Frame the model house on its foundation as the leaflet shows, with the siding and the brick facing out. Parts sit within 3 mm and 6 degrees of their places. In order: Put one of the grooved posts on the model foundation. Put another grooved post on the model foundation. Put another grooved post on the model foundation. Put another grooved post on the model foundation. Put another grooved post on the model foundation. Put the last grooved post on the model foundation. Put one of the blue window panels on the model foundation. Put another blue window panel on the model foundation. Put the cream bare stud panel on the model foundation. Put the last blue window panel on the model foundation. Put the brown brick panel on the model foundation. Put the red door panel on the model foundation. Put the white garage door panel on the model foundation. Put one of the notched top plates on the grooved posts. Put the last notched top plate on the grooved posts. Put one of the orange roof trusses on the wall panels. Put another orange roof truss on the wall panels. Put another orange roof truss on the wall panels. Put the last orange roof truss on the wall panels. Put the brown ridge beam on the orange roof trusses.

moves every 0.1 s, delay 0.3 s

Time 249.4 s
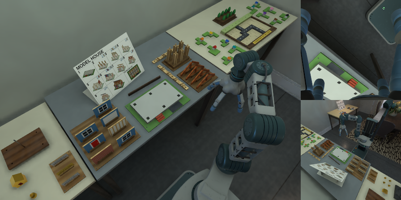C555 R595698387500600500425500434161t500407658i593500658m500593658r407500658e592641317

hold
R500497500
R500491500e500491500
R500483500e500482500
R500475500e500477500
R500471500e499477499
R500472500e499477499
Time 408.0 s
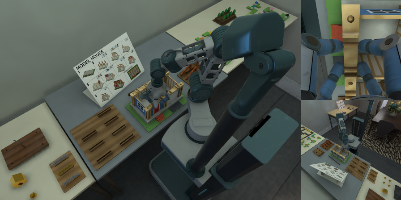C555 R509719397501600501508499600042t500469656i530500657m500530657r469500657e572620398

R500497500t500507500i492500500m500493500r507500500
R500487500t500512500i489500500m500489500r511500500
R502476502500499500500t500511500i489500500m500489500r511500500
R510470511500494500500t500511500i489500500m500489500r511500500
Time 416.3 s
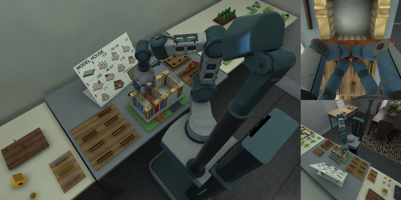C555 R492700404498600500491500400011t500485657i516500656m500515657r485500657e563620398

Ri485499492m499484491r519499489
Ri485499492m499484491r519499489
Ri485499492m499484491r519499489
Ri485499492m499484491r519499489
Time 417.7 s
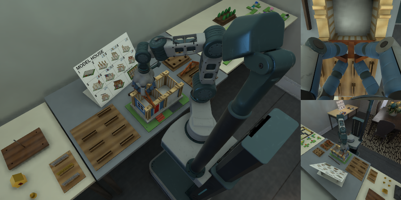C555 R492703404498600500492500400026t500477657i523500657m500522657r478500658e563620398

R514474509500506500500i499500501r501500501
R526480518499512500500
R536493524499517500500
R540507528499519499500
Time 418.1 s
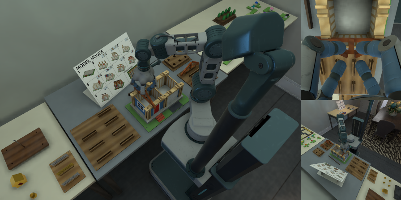C555 R492698404497600500491500400031t500475657i525500657m500525657r475500657e565620398

R542514529500519499500
R542515529500519499500
R543514528500520499500
R542514528500520499500
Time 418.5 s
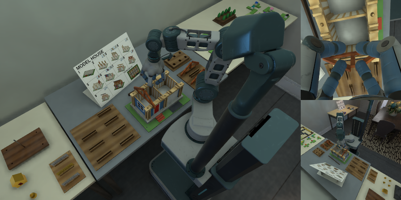C555 R505694413497600500470499405031t500475657i524500658m500525657r476500658e576620396

R542514529500520500500
R542515529500519500500
R542515529500519499500e510498495
R542514528500519499500
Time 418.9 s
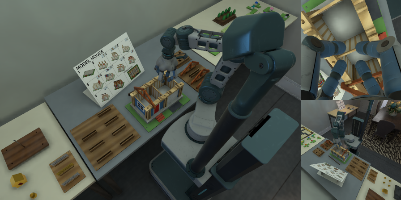C555 R523700425498600500444499417031t500475657i524500658m500525657r476500658e586620392

R543514528500520499500
R542514529501520499500
R541515529501520499500
R542515528500519500500
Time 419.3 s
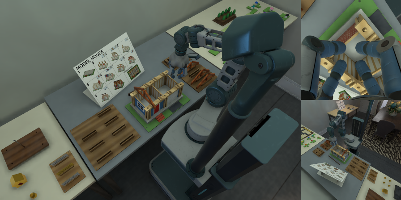C555 R541707438499600499424498436031t500475657i524500658m500525657r476500658e590620389

R542515529500519500500
R542514529501520499500
R542514529501520499500
R542515529501519499500
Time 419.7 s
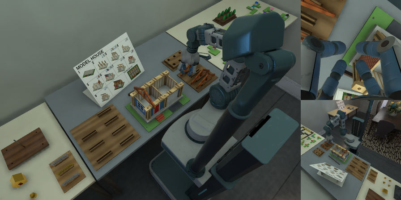C555 R556712448499600500410499457031t500475657i524500658m500525657r476500658e590620391

R542516529501519499500
R539518527501518499500
R528523519500514499500
R516527512500508499500
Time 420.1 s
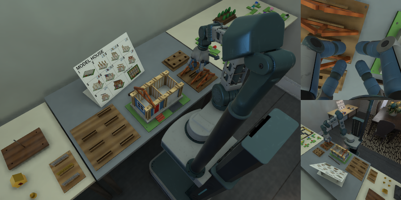C555 R576719462499600499401499487031t500475657i524500658m500525657r476500658e591621400

R506525506
R501519501501501500500
R500511499
hold
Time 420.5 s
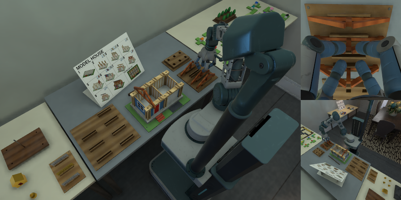C555 R589728471500600499400500507031t500475657i524500658m500525657r476500658e593624410

hold
hold
R499501500t500504501i494500500m500496501r506500500
R499501500501500499500
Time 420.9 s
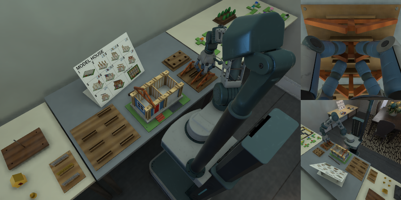C555 R589734471500600500400500508031t500475657i524500658m500525657r476500658e593626413

Rt500505500m500495500r506500500
R500500500500500500500t500506500i494500500m500494500r506500500
Rt500506500i494500500m500494500r506500500
Rt500506500i497500500m500495500r503500500
Rt500501499i500500499r500500499
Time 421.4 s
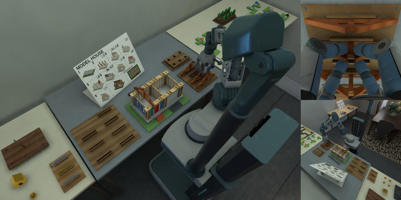C555 R589734471500600501400500508023t500479658i519500658m500521658r481500658e593626413

Rt500506497i491500495m500493496r509500495
Rt500510494i484500491m500486492r517500491
Rt500513493i479500489m500481489r521500489
Ri481500490
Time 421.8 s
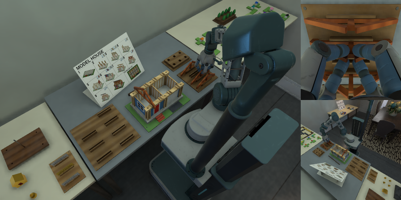C555 R589734471500600500400500508015t500483659i517500659m500517658r483500659e593626413

R499493500
R499482500m500483491r519500490e503497489
R492471498500496500500
R480464496500491500500
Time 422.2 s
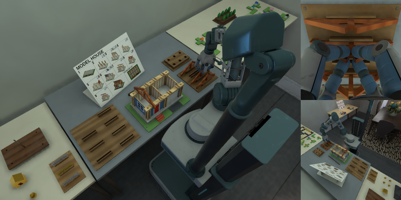C555 R589734471500600500400500508012t500485657i515500657m500515657r485500657e593626413

R466463494500486500500
R458465493500483500500
R456468490499481500500
R455470489499480500500
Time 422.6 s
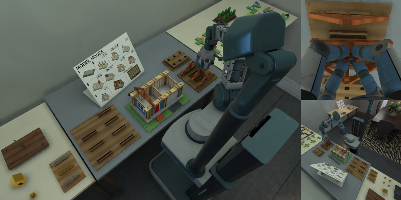C555 R585724470500600501400500503012t500485657i515500657m500515657r485500657e592623407

R454472487499480500500
R454473484499479500500
R454475481499478500500
R454477478500478500500
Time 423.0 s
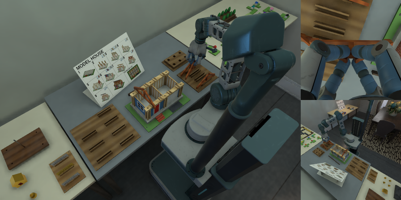C555 R567710466500600501403500476012t500485657i515500657m500515657r485500657e588621401

R455480475500477500500
R456482472499477500500
R457485470499476501500
R457487468499476501500
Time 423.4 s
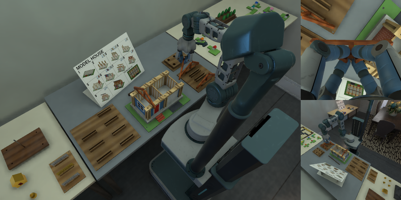C555 R548699458501600501415501448012t500485657i515500657m500515657r485500657e584620397

R459490465499476500500
R460494463500476500500
R463498460500477500500
R466500457499477500500
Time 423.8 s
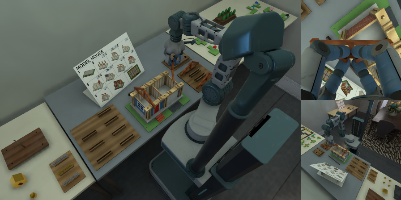C555 R530692446500600501438501422012t500485657i515500657m500515657r485500657e581620395

R468504457499477500500
R469509458499478501500
R476514466499483501500
R487518480499490500500
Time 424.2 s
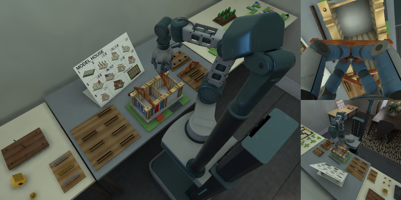C555 R514691429501600501467501405012t500485657i515500657m500515657r485500657e578620396

R495516492
R499508499
R500502500500500501500
hold
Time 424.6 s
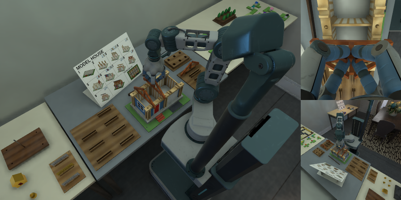C555 R505696415501600501492501400012t500485657i515500657m500515657r485500657e573620397

hold
R500502501499499501500i483500491m499482490r519500489
R501504501499499502500
R501507501
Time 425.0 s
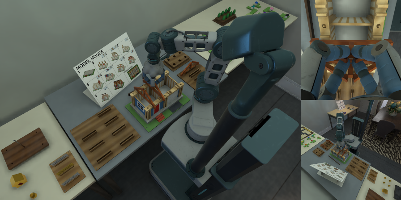C555 R504698414500600500492500400012t500485657i515500657m500515657r485500657e573620397

R500508500500500501500
R500508500
R500507500
hold
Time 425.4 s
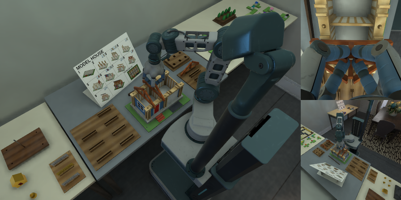C555 R505700415498600500493499400012t500485657i515500657m500515657r485500657e574620397

R500502500
hold
hold
R500500500t500506497i491500496m500491495r510500495
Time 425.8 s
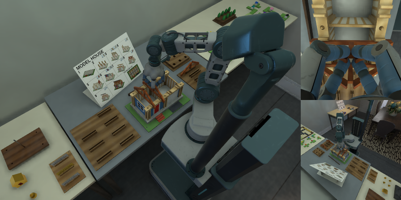C555 R504703415498600499493499400012t500485657i515500657m500515657r485500657e573620397

Rt500500501i500500499m500500501r501500500
Rt500498500i502500500m500502500r498500500
Rt500496500i504500500m500504500r496500500
Rt500492499i508500500m500508499r491500499
Rt500491499i509500500m500509499r491500499
Rt500494500i506500500m500506500r494500500
Rt500498500i502500500m500502500r498500500
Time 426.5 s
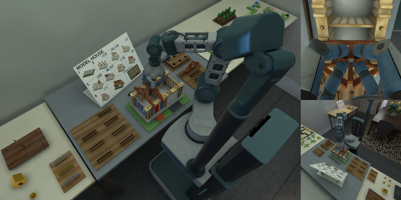C555 R505703415498600500493499400018t500481657i518500657m500519657r482500658e574620397

R500492501
R500480501t500501500
R506473506500504500500
R516475517500511500500
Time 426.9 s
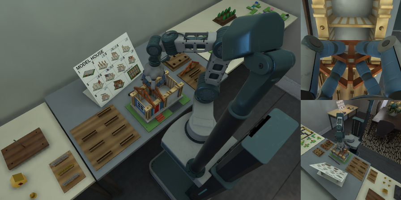C555 R505703415498600500493499400032t500474657i525500657m500525657r475500657e574620397

R526487528499517500500
R533503536499521499500
R536515539500523499500
R536519540500524499500
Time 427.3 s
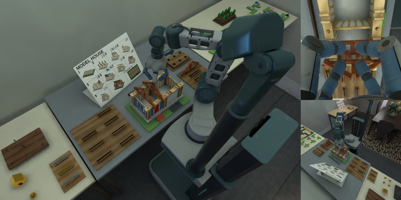C555 R509693419497600500483499401031t500475657i525500657m500525657r475500657e577620396

R536519540500525499500e506500503
R537519540500525499500
R537519539501524500500
R536519540501524500500
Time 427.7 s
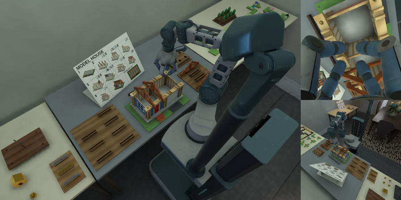C555 R523698436498600499452498412031t500475657i525500657m500525657r475500657e581620394

R536519540500524499500
R537518540500524499500
R536519540501524499500
R536519540501524499500
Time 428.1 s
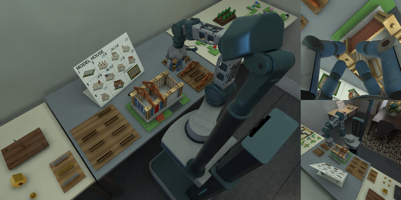C555 R539707452498600499424498435031t500475657i525500657m500525657r475500657e582620398

R536519540501524499500
R536519540501525499500
R535519540501524499500
R534519539501523500500
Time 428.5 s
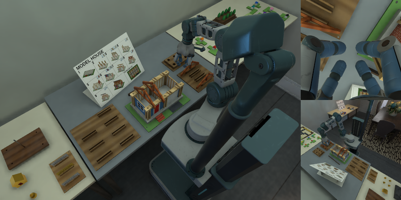C555 R554714469499600499406499465031t500475657i525500657m500525657r475500657e581622407

R529522533502520500500e507515528
R520526523502514499500e506515523
R510526512501507499500e502512517
R502523505
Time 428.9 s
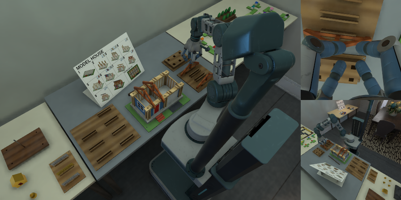C555 R567722484499600499400499495031t500475657i525500657m500525657r475500657e582627420

R499516501501501500500
hold
hold
hold
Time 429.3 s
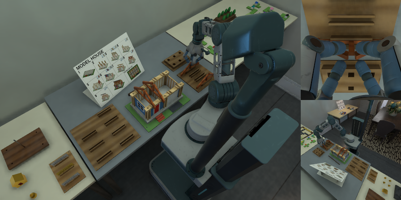C555 R573733490500600499400500508031t500475657i525500657m500525657r475500657e584632428

hold
R500501500t500504500i496500500m500496500r505500500
R499502500500499500500
Ri495500500
Rt500504500i495500500m500496500r505500500
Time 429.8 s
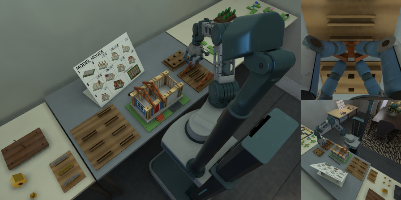C555 R573734490500600500400500509031t500475657i525500657m500525657r475500657e583632428

Rt500504500i495500500m500496500r505500500
Ri495500500
Rt500504500i495500500m500496500r505500500
Rt500499501i501500500m500496501r499500500
